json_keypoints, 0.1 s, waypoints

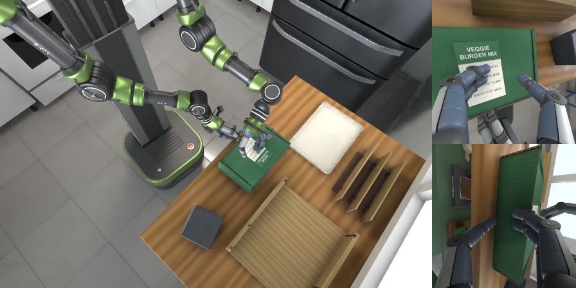R 491 178 42, 77 40 -50, 45 23 87, 28, tips 0 -23 145, 12 22 147, -12 22 147. L 597 159 109, 36 -34 -87, -10 -94 32, 48, tips 0 31 145, 12 -31 146, -12 -37 148. Base. Camera 778 -176 993, -30 26 -92, 65 76 0
{"right": {"points": [398.9, 130.7, 102.2, 480.6, 172.7, 21.3, 501.9, 183.7, 62.7], "thumb": [0.0, -23.2, 145.2], "index": [11.5, 21.9, 147.0], "middle": [-11.5, 21.7, 146.6]}, "left": {"points": [554.3, 200.0, 213.8, 593.8, 127.4, 120.4, 600.9, 191.0, 98.5], "thumb": [0.0, 31.0, 145.3], "index": [11.5, -30.8, 146.4], "middle": [-11.5, -36.7, 147.8]}, "base": [0.0, 0.0, 0.000]}

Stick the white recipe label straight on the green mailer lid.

{"right": {"points": [400.2, 131.2, 101.7, 482.0, 172.9, 21.0, 503.2, 183.6, 61.9], "thumb": [0.0, -24.2, 145.5], "index": [11.5, 22.0, 147.0], "middle": [-11.5, 22.3, 146.6]}, "left": {"points": [522.3, 198.1, 207.3, 560.7, 123.5, 114.5, 567.6, 190.1, 90.9], "thumb": [0.0, 31.2, 145.3], "index": [11.5, -30.5, 146.3], "middle": [-11.5, -42.6, 148.7]}, "base": [-0.1, 0.0, 0.000]}
